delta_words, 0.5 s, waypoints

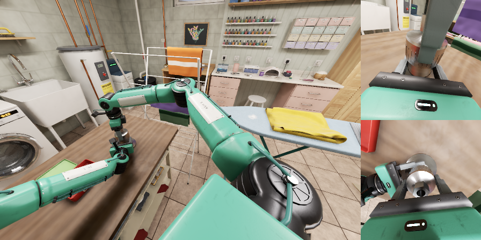R -342 475 522, -1 100 0, -32 0 95, 73. L -343 533 526, -30 21 93, 95 0 31, 61. Base. Camera 577, 0 58 81, 100 0 0

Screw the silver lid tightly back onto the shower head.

R right 2 away 1 cw 5 tipright 1 open 15 L left 1 near 1 tipaway 0 close 13 B500500500
